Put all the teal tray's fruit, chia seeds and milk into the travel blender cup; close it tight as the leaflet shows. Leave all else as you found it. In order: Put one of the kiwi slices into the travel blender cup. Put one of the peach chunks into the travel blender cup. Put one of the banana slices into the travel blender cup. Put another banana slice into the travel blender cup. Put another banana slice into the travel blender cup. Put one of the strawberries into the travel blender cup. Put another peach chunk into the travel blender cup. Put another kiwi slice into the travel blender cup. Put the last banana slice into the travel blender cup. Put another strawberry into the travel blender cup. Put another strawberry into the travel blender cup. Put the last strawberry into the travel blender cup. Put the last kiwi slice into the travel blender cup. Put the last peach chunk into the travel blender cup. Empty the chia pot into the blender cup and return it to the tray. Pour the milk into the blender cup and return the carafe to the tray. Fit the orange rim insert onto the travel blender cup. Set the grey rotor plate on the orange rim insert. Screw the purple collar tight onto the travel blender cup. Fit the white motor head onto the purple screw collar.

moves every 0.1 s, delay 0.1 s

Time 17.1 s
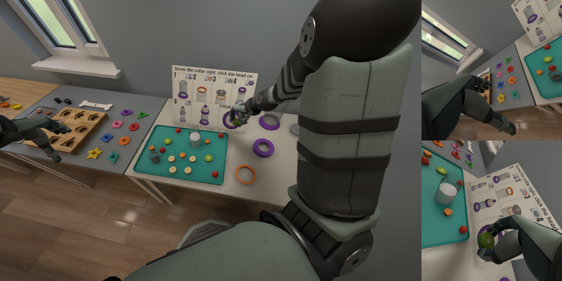C554 R532613359500600500447499585033t513517604i520563605m505563605r491535551e539514295 L399579302500600500535500406081t513510603i518411604m503411605r489410602e390530215 E480554

R547472527
R549476529500501500500
R550484529500502500500
R552490530500502500500
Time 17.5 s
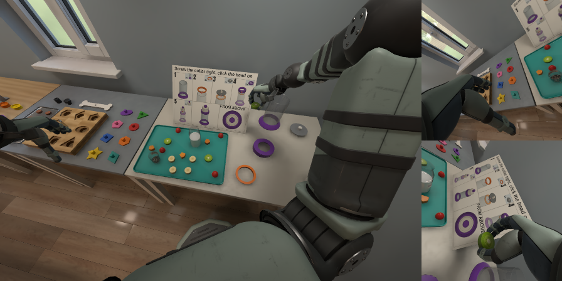C554 R553601372500600500449500586033t513517604i520563605m505563605r491535551e553514296 L399579302500600500535500406081t513510603i518411604m503411605r489410602e389530215 E480554

R552498531500502500500t500504499i500498500m500496499r500500499
R552504530t500505499
R549509529501501500500
R542512525501501500500t500505500r500500499
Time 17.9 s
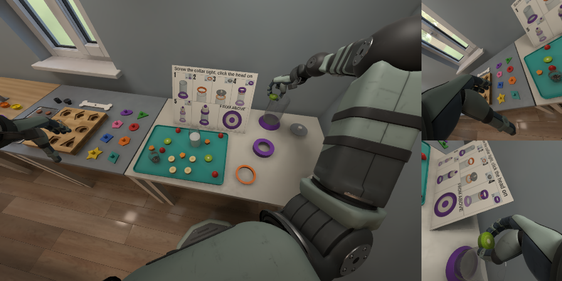C554 R576601386500600499451500587033t513517604i520562605m505563605r491535551e569524304 L399579302500600500535500406081t513510603i518411604m503411605r489410602e389530215 E480554

R529514516501502500500
R516513508
R506507503
hold
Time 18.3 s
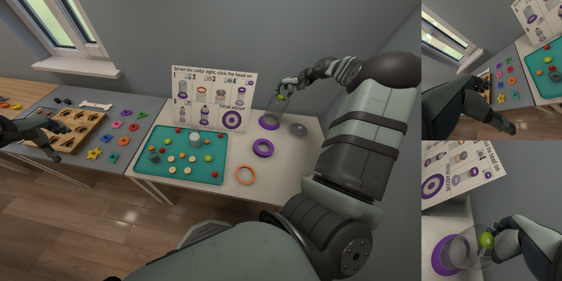C554 R587608392499600500453500588033t513517605i520562605m505563605r491535550e579537309 L399579301500600500535500406081t513510603i518411604m503411605r489410602e389530214 E480554

hold
hold
hold
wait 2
R498498498
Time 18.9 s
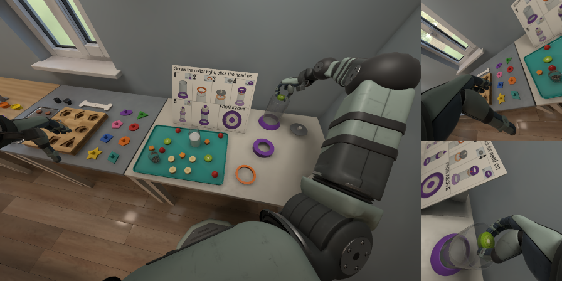C554 R587608392500600500453500588033t513517605i520562605m505563605r491535550e579538309 L399579302500600500535500406081t513510603i518411604m503411605r489410602e389530215 E480554

hold
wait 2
R500498499t500502500i500499500m500498500
R499497499t500499500i500499500m500499500
R499496499i500501500m500501500
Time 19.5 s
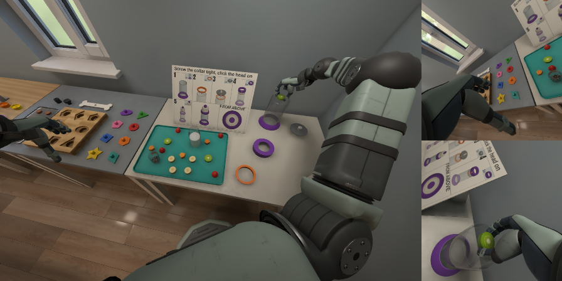C554 R587607392500600500453500588033t513517605i520562605m505563605r491535550e579537309 L399579302500600500535500406081t513510603i518411604m503411605r489410602e389530215 E480554

R500495498
R500495498t500499500i500502500m500502500
R498494497t500501500i500501500m500500499
R490489491500497500500t500498500i500502500m500502500
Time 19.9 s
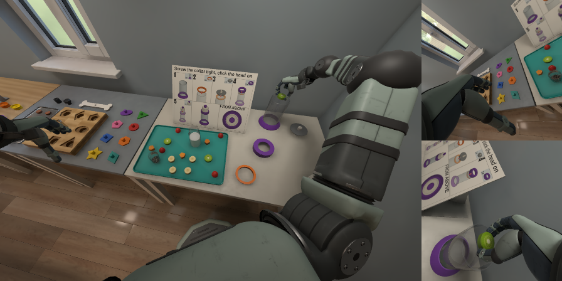C554 R586606392500600500453500588036t513515605i520563605m505564605r491535550e579537309 L399579302500600500535500406081t513510603i518411604m503411605r489410602e389530215 E480554

R479484482500494500500i500501500
R467484472500494500500
R457487463500495500500r500500502
R452490459500495500500r500499504
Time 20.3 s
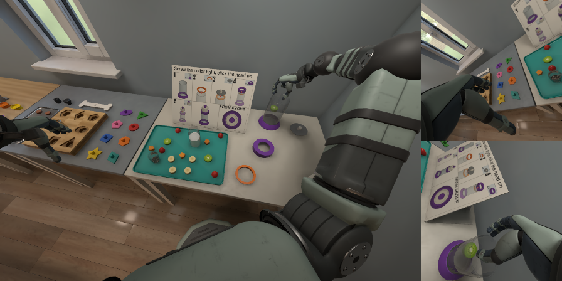C554 R578601385499600500447500585039t512514605i520564605m505566605r491535550e573527304 L399579301500600500535500406081t513510603i518411604m503411605r489410602e389530214 E480554

R452493459500495500500i500501500r500499504
R451496459499495500500r500500503
R451498460499495500500r500500502
R450500462500495500500e462484479
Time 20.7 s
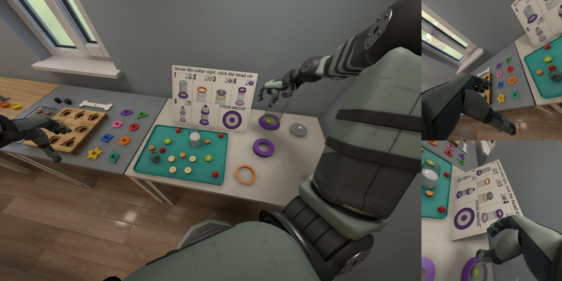C554 R557597368500600501441499581039t512514605i520565605m505566605r491534554e558513294 L399579302500600500535500406081t513510603i518411604m503411605r489410602e389530215 E480554

R448502464500495500500
R446505467499494500500
R445507470499493500500
R445511473499494500500
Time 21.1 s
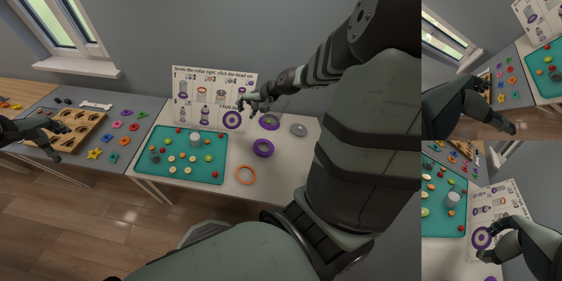C554 R533598352500600501435500576040t513514605i520565605m505566605r491534555e542507284 L399579302500600500535500406081t513510603i518411604m503411605r489410602e390530215 E480554

R445513477500494501500
R445516480500494501500
R445520483500494500500e475508499
R445523486500494500500e490507507
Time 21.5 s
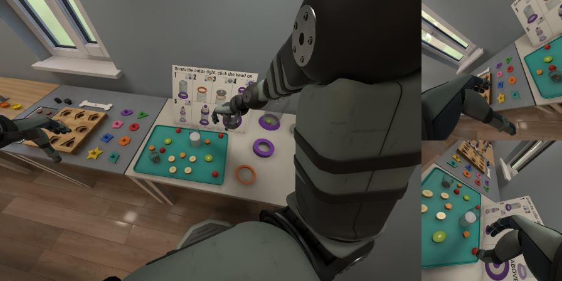C554 R508604342500600500428500569040t513514605i520565605m505566605r491534555e526508279 L399579302500600500535500406081t513510603i518411604m503411605r489410602e390530215 E480554

R445525487500495501500e498508516
R447527489500495501500e497513523
R449531490500494500500e491519527
R456536490500494500500e485526530
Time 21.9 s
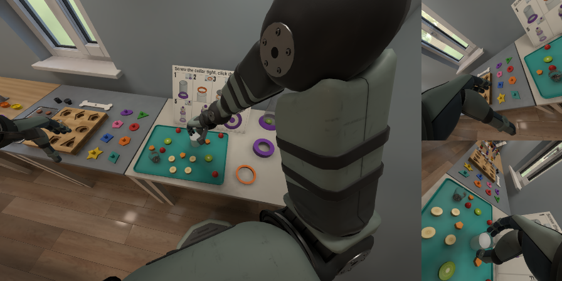C554 R483616337500600500422500563040t513514605i520565605m505566605r491534555e523512285 L399579302500600500535500406081t513510603i518411604m503411605r489410602e390530215 E480554

R465538492500494501500e486529532
R478535495500494501500e489528527
R492527497501495500500e491522518
R499515498
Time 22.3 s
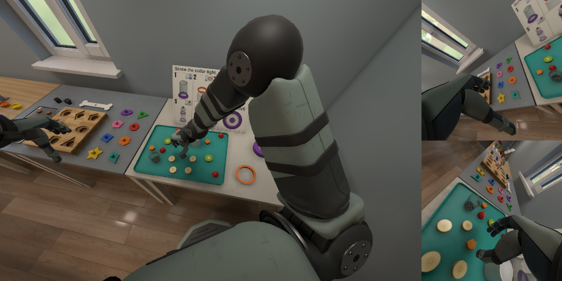C554 R468632333500600499417500555040t513514605i520565605m505566605r491534555e518524297 L399579302500600500535500406081t513510603i518411604m503411605r489410602e390530215 E480554

hold
R501499499500500501500
hold
R501502501
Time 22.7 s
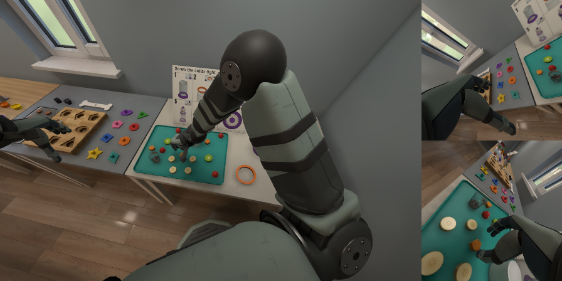C554 R467636333500600500416500554040t513514605i520565605m505566605r491534555e516527299 L399579302500600500535500406081t513510603i518411604m503411605r489410602e390530215 E480554

R500515504
R498527505t500502500i500499500m500498500
R498528503t500504499e497525518
R500523501t500506499i500497500m500497499r500500498e503522518
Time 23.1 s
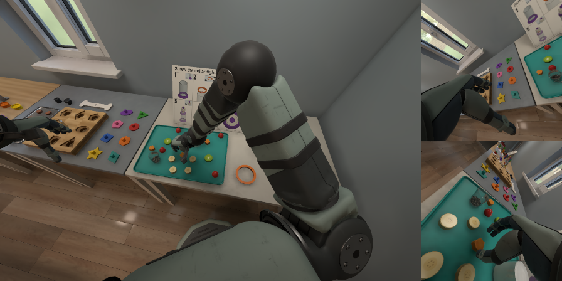C554 R466642334500600500416500554039t513514605i520565605m505566605r491534555e514532303 L399579302500600500535500406081t513510603i518411604m503411605r489410602e390530215 E480554

R501513500t500501500i500500501m500499500r500500501e503514511
Rt500498500i500499500r500500501
hold
Rt500501500i500497500m500498500
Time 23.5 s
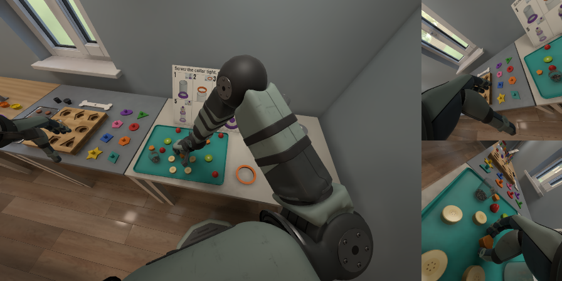C554 R466649335500600500416500554035t513517604i520564606m505564605r491534555e515538307 L399579301500600500535500406081t513510603i518411604m503411605r489410602e390530215 E480554

Rt500505500i500495500m500495500
Rt500509500i500492500m500492500
Rt500509500i500495500m500495500
Rt500503500i500495500m500495500
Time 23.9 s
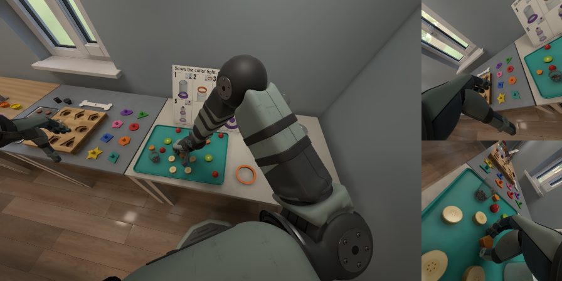C554 R466649335500600500416500554027t513520604i520559605m505559605r491534556e515538308 L399579302500600500535500406081t513510603i518411604m503411605r489410602e390530215 E480554

Rt500499500i500499500m500499500
Rt500503499i500497499m500497499r500500498
Rt501505499
Rt501507499m500497499r500500497
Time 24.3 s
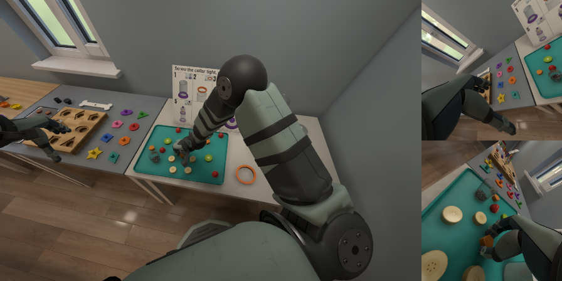C554 R466649335500600500416500554022t512521604i520556605m505556605r491534555e515538308 L399579302500600500535500406081t513510603i518411604m503411605r489410602e390530215 E480554

hold
Ri499498500r500500498
Rt500505499i499497500m500497499r500500498
Rr500500498
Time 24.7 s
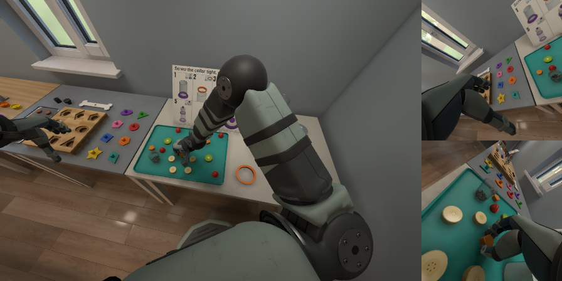C554 R466649335500600500416500554021t513523604i520556605m505556605r491534552e515538307 L399579302500600500535500406081t513510603i518411604m503411605r489410602e390530215 E480554

hold
hold
R502500500r500501499
R503500500
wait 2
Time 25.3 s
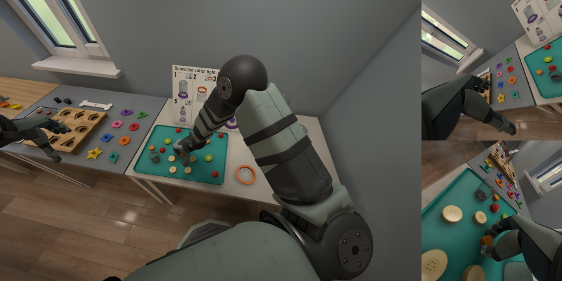C554 R466649335500600500416500554021t513523604i520556606m505556605r491535550e515538308 L399579302500600500535500406081t513510603i518411604m503411605r489410602e390530215 E480554

hold
R501488500500501500500
R503475500500502500500
R508461500500504500500
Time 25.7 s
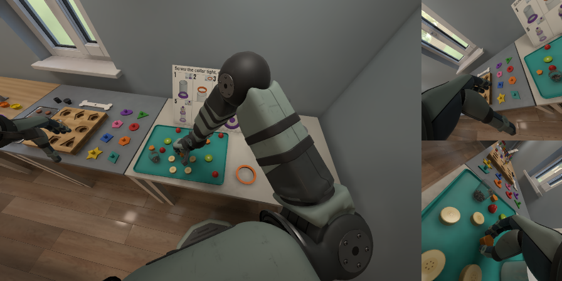C554 R466646335500600500416500554021t513523604i520556606m505556605r491535550e516536307 L399579302500600500535500406081t513510603i518411604m503411605r489410602e390530215 E480554

R514450502500505500500
R525446504500506500500
R535449505500507500500
R544455507500506500500
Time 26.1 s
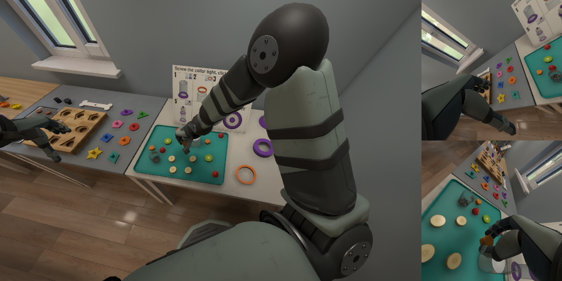C554 R475624337500600500421500561021t513523604i520556606m505556605r491535550e525521298 L399579302500600500535500406081t513510603i518411604m503411605r489410602e390530215 E480554

R550463509499506500500
R555470510499506500500
R558475510500505500500
R559479513500505500500
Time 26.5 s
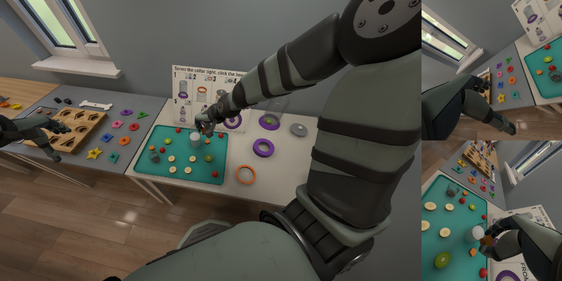C554 R497609341500600500427500568021t513523604i520556606m505556605r491535550e544509289 L399579302500600500535500406081t513510603i518411604m503411605r489410602e390530215 E480554

R560482516500506500500t499504499
R559486518500505499500
R558488522500505499500
R557491526500506500500
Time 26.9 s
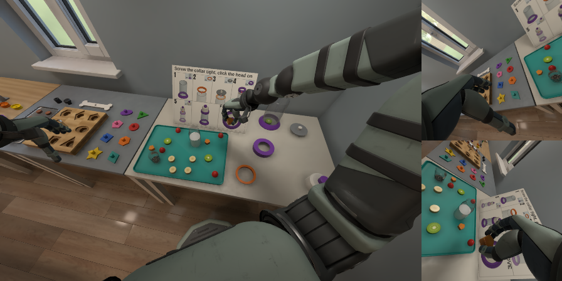C554 R523601348500600500433500574021t512522604i520555606m505556605r491535550e563508283 L399579302500600500535500406081t513510603i518411604m503411605r489410602e389530215 E480554

R556494528500506500500
R556496532500506499500
R554498534501505499500
R552501536501505500500
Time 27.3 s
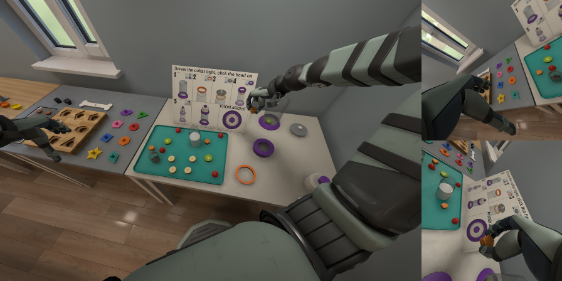C554 R548599362500600499440500580021t512522604i520555606m505556605r491535550e574512284 L399579302500600500535500406081t513510603i518411604m503411605r489410602e389530215 E480554

R551503538500505500500
R550505539500504500500
R548506538501504500500
R547508536501505499500
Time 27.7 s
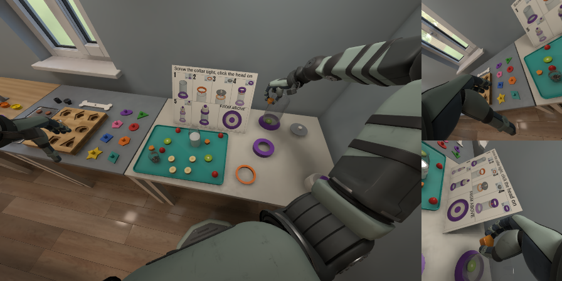C554 R570601379499600499445500583021t512522604i520555606m505556605r491535550e582521293 L399579302500600500535500406081t513510603i518411604m503411605r489410602e389530215 E480554

R542510533500505499500
R530512524501506500500
R518512514501506500500
R508506505
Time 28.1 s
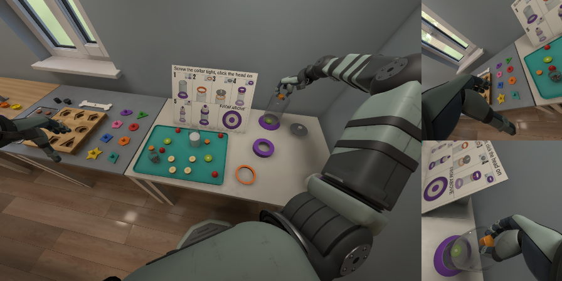C554 R586607391500600499452501588021t512522604i520555606m505556605r491535550e586535303 L399579301500600500535500406081t513510603i518411604m503411605r489410602e389530214 E480554

hold
hold
hold
hold
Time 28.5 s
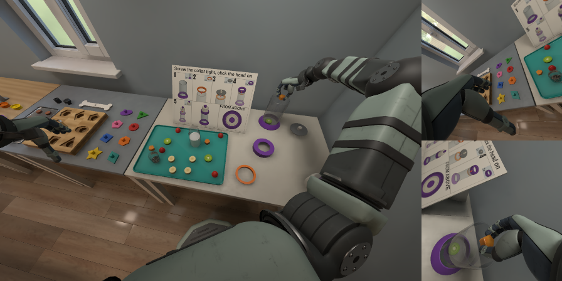C554 R587608392500600500453500588021t512522604i520555606m505556605r491535550e587537305 L399579302500600500535500406081t513510603i518411604m503411605r489410602e389530215 E480554

hold
R498499499
hold
hold
R499499498
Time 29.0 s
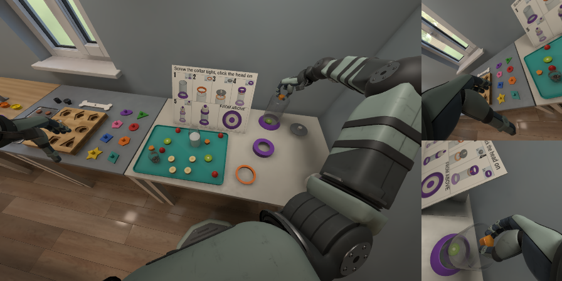C554 R587608392500600500453500588021t512522604i520555606m505556605r491535550e586537305 L399579302500600500535500406081t513510603i518411604m503411605r489410602e389530215 E480554

Rt501505499i500498499
hold
R500498499t500503500i500499500m500499500
R500497499t499500500i500500501m500500501
R500496498t500499500i500501500m500501500
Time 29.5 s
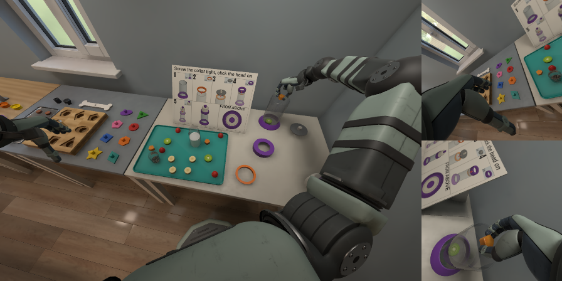C554 R587608392500600500453500588021t512522605i520556605m505556605r491535550e586537305 L399579302500600500535500406081t513510603i518411604m503411605r489410602e389530215 E480554

R500495498
R499495499t500499499i500501499m500501499
R499495499t500499500i500502500m500502500
R494492494500498500500t500495500i500505500m500505500
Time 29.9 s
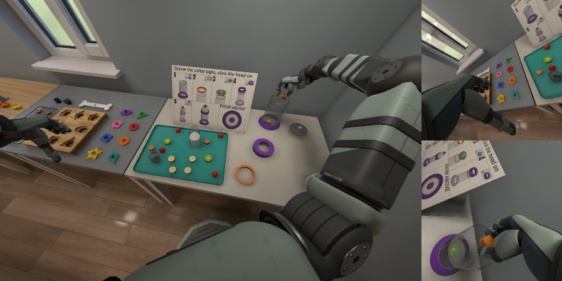C554 R587606393500600500453500588024t512521604i520557605m505558605r491535550e586536304 L399579302500600500535500406081t513510603i518411604m503411605r489410602e389530215 E480554

R485489486500493500500t500492500i500509500m500508500r500499503
R471489475500490500500t500492500i500509500m500508500r500499504
R458494465500491500500r500499504
R450498459500492500500r500500503e490471478
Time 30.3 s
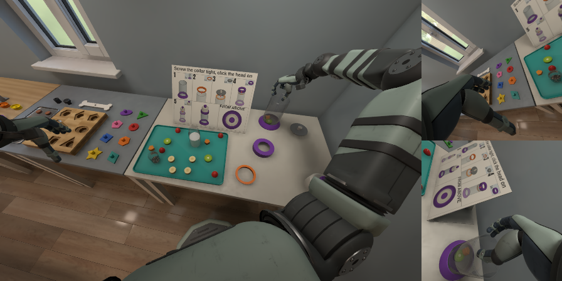C554 R577602385500600500444500583040t512513604i520565605m505566605r492534553e585530300 L399579301500600500535500406081t513510603i518411604m503411605r489410602e389530214 E480554

R449502457500493500500
R449505457500493500500t501499500
R449506458500492500500
R448507459500492500500
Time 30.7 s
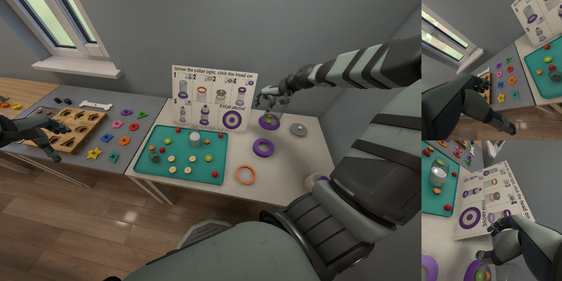C554 R555604367500600500436500576043t512512604i520567605m505567605r491534555e580518291 L399579302500600500535500406081t513510603i518411604m503411605r489410602e389530215 E480554

R447508459499491501500
R447509461499491501500
R446510464500491500500
R446511466500491500500
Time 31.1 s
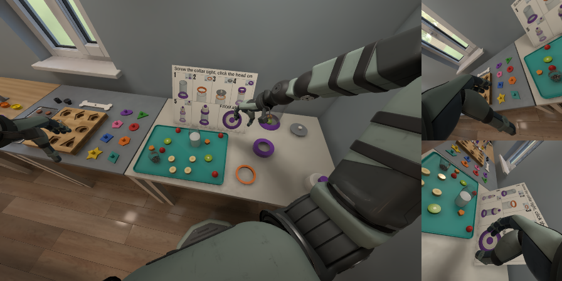C554 R531608350500600500426500567043t513511604i520567605m505567605r491534555e572512287 L399579302500600500535500406081t513510603i518411604m503411605r489410602e389530215 E480554

R446512467499491500500
R444514469500491501500
R444515471500491501500
R444516473500492500500
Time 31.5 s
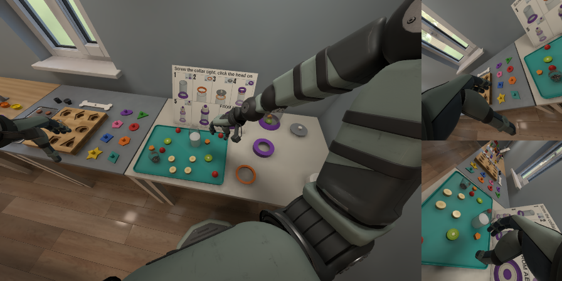C554 R506614336500600500417500556043t513511604i520567605m505567605r491534555e558510290 L399579302500600500535500406081t513510603i518411604m503411605r489410602e390530215 E480554

R443517475500492500500
R443518477500492501500
R443520477500493501500
R446521478500493501500
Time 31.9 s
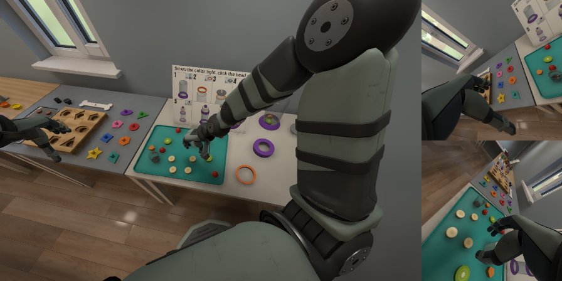C554 R481622325500600500411500545043t513511604i520567605m505567605r491534555e537514294 L399579302500600500535500406081t513510603i518411604m503411605r489410602e390530215 E480554

R448523478500492500500
R457523482500492500500
R472522488500491501500
R487516494500493501500
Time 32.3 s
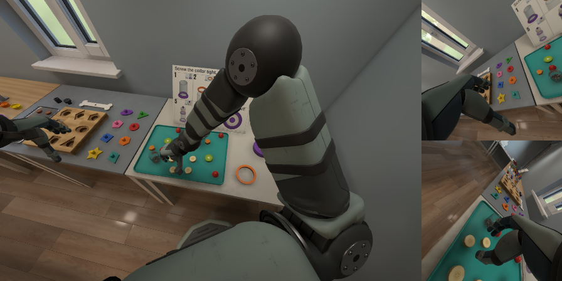C554 R459633317501600500406501534043t513511604i520567605m505567605r491534555e518523296 L399579302500600500535500406081t513510603i518411604m503411605r489410602e390530215 E480554

R496508498
hold
hold
hold
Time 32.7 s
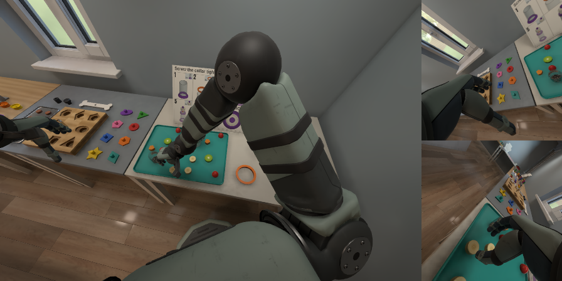C554 R457636316500600500405500530043t513511604i520567605m505567605r491534555e514527298 L399579302500600500535500406081t513510603i518411604m503411605r489410602e390530215 E480554

hold
R502499501
R503499501
R503499500
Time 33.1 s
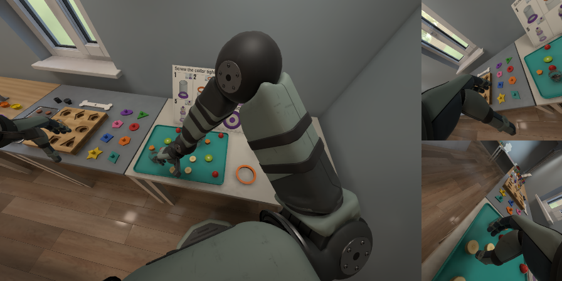C554 R457636316500600500405500530043t513511604i520567605m505567605r491534555e514527298 L399579302500600500535500406081t513510603i518411604m503411605r489410602e390530215 E480554

hold
hold
R502514499e498513512
R502529499t500502500i500498500m500498500e499526523
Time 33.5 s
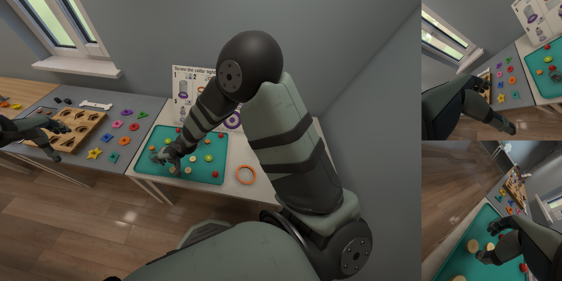C554 R457637316500600500405500530043t513511604i520567605m505567605r491534555e514527298 L399579302500600500535500406081t513510603i518411604m503411605r489410602e390530215 E480554

R502530500t500504500e498527521
R502524500t500502500i500499500
R501513499i500499500
hold
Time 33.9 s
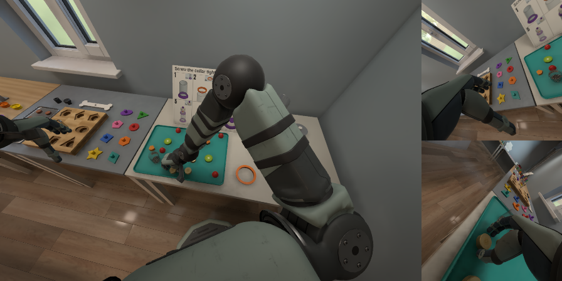C554 R458649316500600500405500530039t513514604i520566605m505565605r491534555e513537305 L399579302500600500535500406081t513510603i518411604m503411605r489410602e390530215 E480554

hold
Rt500501500i500498500m500498500
Rt500505500i500495500m500494500
Rt500508500i500492500
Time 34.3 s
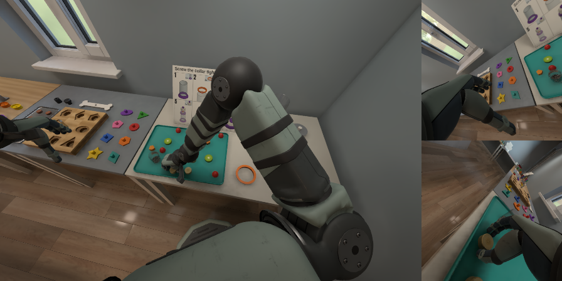C554 R458649316500600500405500530038t513514604i520564605m505564605r491534555e513538306 L399579302500600500535500406081t513510603i518411604m503411605r489410602e390530215 E480554

Rt500509500i500495500m500495500
Rt500504500i500495500m500495500
Rt500499500i500499500m500499500
Rt500504499i499496499m500497499r500500499
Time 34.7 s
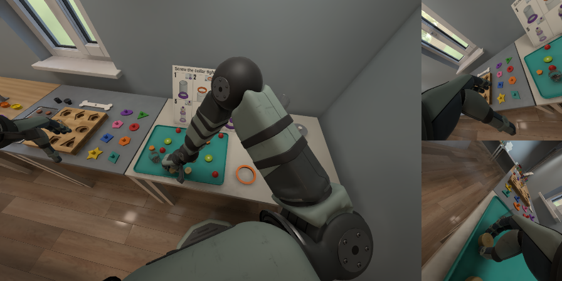C554 R458649316500600500405500530026t513520605i520559606m505559606r491534555e513538306 L399579302500600500535500406081t513510603i518411604m503411605r489410602e390530215 E480554

Ri499498499m500498499r500500497
Rt500507499i500496499m500497499
hold
Rr500500498
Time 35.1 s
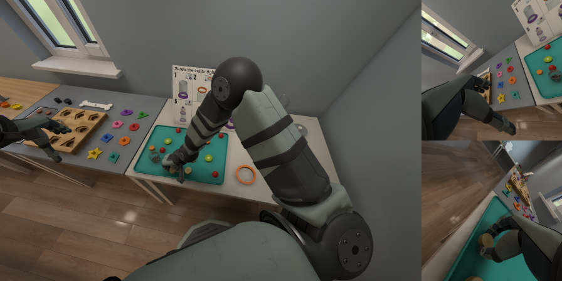C554 R458649316500600500405500530025t513520604i520557605m505558605r491534552e513538306 L399579302500600500535500406081t513510603i518411604m503411605r489410602e390530215 E480554

hold
hold
R503489500500502500500r500501498
R505477502500504500500
